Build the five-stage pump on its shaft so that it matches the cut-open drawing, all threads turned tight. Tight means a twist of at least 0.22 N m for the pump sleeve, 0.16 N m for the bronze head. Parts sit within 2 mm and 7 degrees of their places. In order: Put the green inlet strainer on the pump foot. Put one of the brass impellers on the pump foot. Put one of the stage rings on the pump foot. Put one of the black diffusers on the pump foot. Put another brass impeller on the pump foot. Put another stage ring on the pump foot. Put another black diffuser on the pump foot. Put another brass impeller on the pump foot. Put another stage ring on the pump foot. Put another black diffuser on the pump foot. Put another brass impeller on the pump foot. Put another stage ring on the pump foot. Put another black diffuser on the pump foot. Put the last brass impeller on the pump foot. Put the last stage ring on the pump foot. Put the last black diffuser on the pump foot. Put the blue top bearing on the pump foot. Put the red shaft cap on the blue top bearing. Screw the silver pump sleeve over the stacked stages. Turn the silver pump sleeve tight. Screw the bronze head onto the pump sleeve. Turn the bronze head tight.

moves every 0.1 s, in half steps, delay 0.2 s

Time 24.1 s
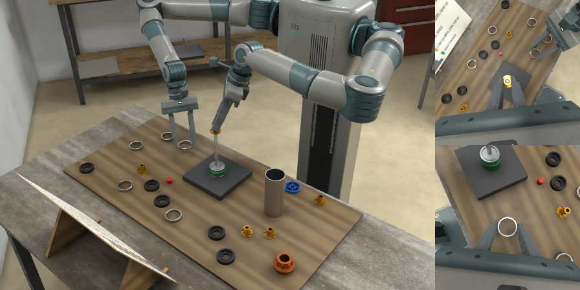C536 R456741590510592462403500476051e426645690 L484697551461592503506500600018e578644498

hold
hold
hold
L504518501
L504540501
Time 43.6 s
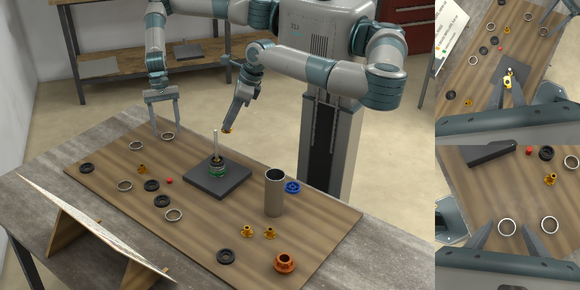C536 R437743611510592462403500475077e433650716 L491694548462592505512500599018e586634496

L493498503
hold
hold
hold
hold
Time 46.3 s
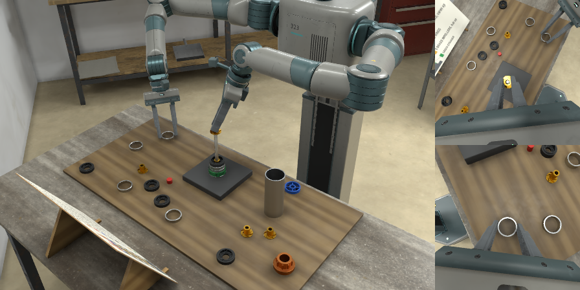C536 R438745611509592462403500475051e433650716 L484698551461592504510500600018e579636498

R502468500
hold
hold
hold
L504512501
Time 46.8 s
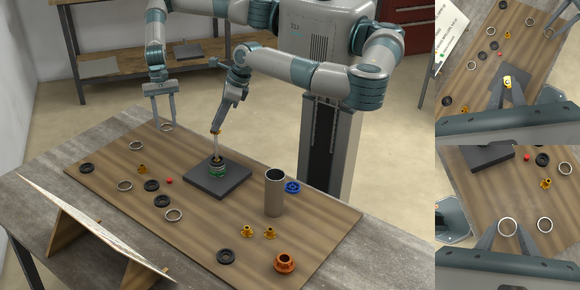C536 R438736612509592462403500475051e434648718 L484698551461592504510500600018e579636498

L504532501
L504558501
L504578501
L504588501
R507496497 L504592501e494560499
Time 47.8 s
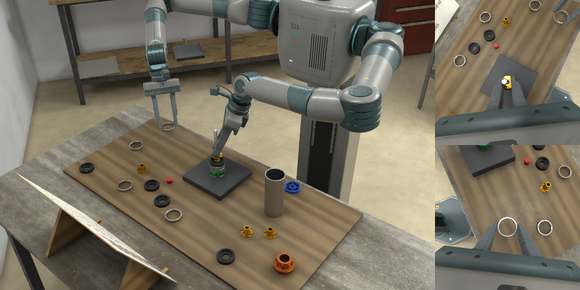C536 R440733609509592462403500475051e434647717 L484722551461592504510500600018e578651497

R569418416e474452411 L504506501500500500520
R569416414e478446403
R569416414e483442398
R569418414 L502498500
R571418413 L504496501
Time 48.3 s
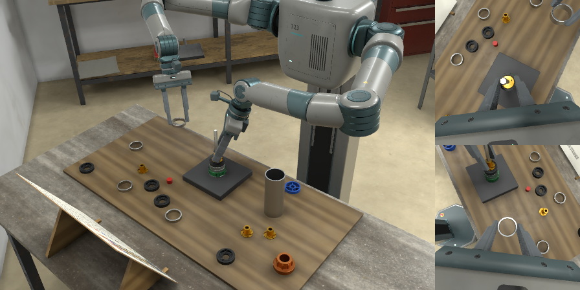C536 R453717592509592462403500475051e429639700 L484726551461592504510500600038e578654498

R572424411 L516484499
R574430407e504446381 L533468497
R579440404e511446374 L561456488
R582450400498500500500e518452371 L579454477500500500506
R582464400e523460372 L572470445
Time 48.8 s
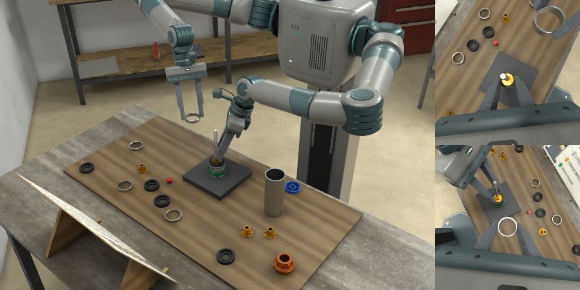C536 R467701572509592463403500475051e427627677 L487723550461592504510500600038e579653497

R577476405e529470377 L549490413500500500505
R564488421 L521508388
R546496443 L500518376500500500505
R525498470 L489524374
R512498488 L487524374500500500505e532512493
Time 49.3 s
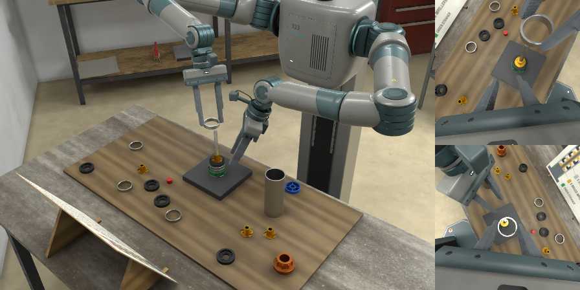C536 R483696553509592462403500476051e432618651 L498719535461592504510500600054e596649491

L486524376e523516496
L487522374500500500505e512518498
L487524374e502524500
L485524372498500502505e496520501
L485526372
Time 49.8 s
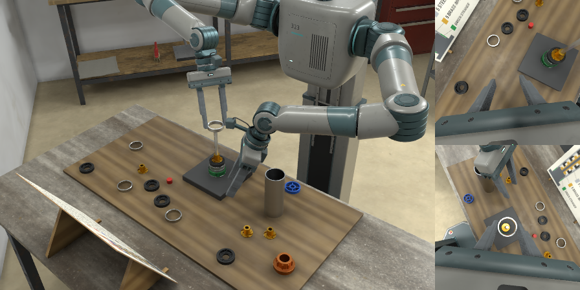C536 R485696550509592462403500475051e434617646 L494725507461592505510499599064e604653490

L485524372498500502505
L487522374
L486524378498500500503
L488536389
L490548405
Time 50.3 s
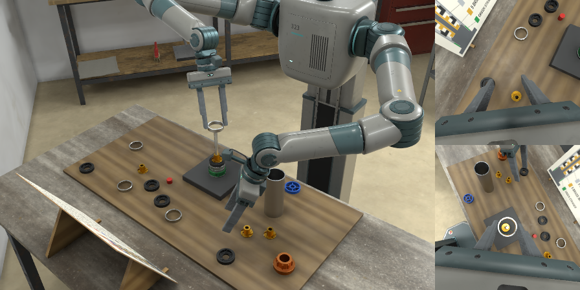C536 R485696550509592462403500475051e434617646 L491730479461592505511499599077e602657490

L494554438
L495548469
L500530490
L500512498
L502502502
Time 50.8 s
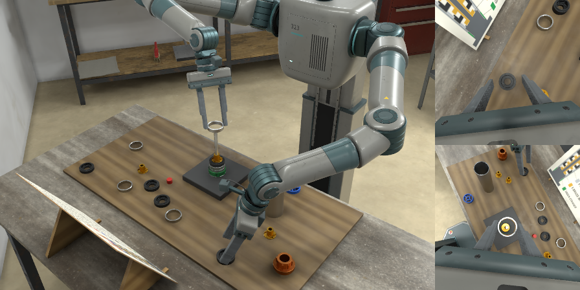C536 R485696550509592462403500475051e434617646 L489741463461592505511499599077e594664493

hold
hold
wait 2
R501498504
R499498506 L499496504
L499496506
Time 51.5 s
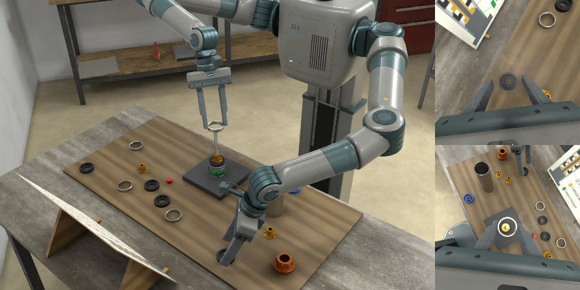C536 R485696550509592462403500475051e434617646 L489742463461592504511500599077e593665493

hold
hold
L502498502
hold
hold
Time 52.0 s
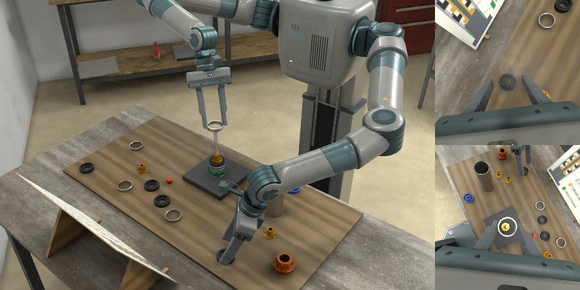C536 R485696550509592462403500475051e434617646 L489741464461592504511500599077e593665493

R502516502 L502508502
R502536500 L502516502
R502566500 L502524500
R502588500e491548478 L502522500
R502604502 L502514500
R503608505 L502506502500500500464
R503596505
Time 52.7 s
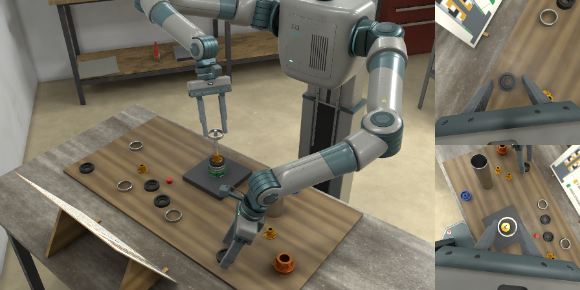C536 R485705550509592462403500475051e433623644 L489745464461592504510500599077e593667493

R503580505
R502556502e498534488
R502538502 L502494502
L502476502
R502506502 L502454502
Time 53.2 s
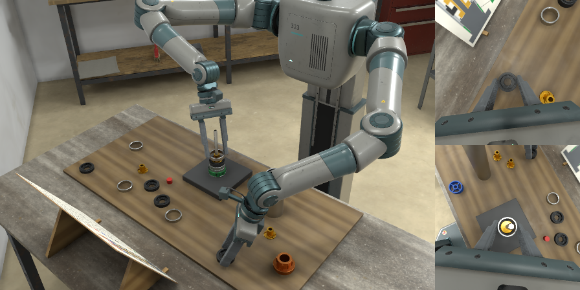C536 R485725550510592462403500475051e431635640 L489746463461592504510500599051e592668494

L502440502
L502440502
L502458502
hold
hold
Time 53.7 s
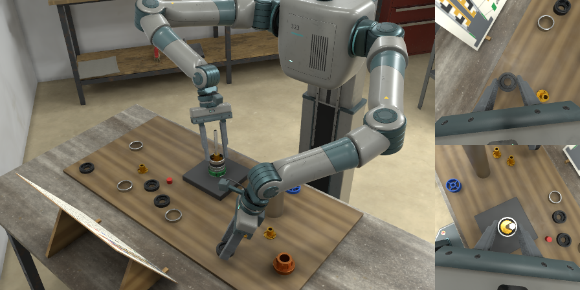C536 R485727550509592462403500475051e431636640 L489738464461592504510500599051e594664493

hold
hold
R502500502500500500520 L501486518
L500474538
L499456565
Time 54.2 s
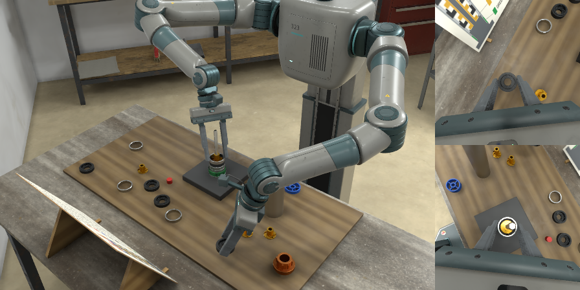C536 R485727550510592462403500475051e431636640 L489736463461592504510500599051e594662492

R501496504 L498442587
R497482516 L497430603
R492466533 L496428611
R482454562 L495426613e500450498
R465454587 L495426615502500500500
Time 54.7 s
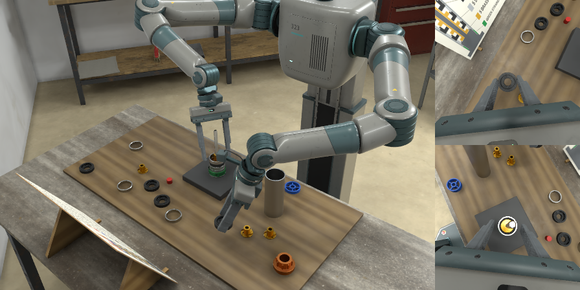C536 R484726551510592462403500475071e431635641 L488725479461592503510501599051e598657491

R439470595 L495424615
R412492591500500500503e483504627 L495426615
R394510577e488514620 L495428615
R382520565 L495432615
R381524559 L497438617
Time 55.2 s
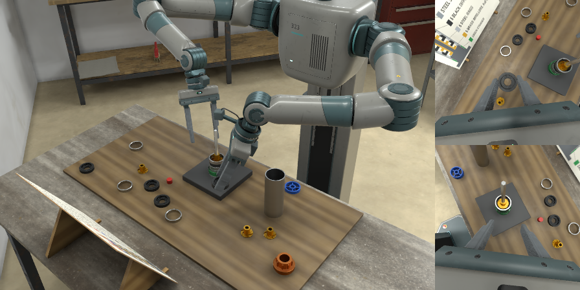C536 R473720568509592462403500475074e427632662 L487710503461592504510500600051e598646491

R379526559 L496444621
R378526561e504526584 L497454627
R379524559e506522572 L497462629
R377524558e507520564 L497476625
R379524557502502502503 L497484617
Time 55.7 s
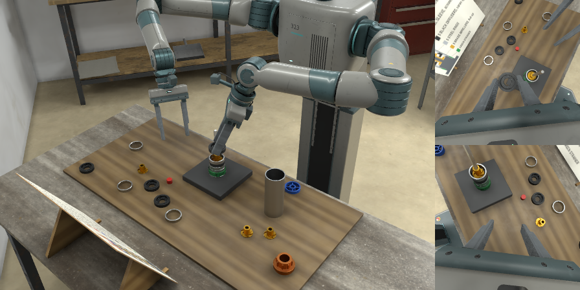C536 R446726581510592462403500475074e426638685 L485698529461592504510500600051e591637493

R379526559 L498494595
R381528555 L501496569
R392540553 L502498539e476492512
R408550543500500502500
R438554530 L503498505
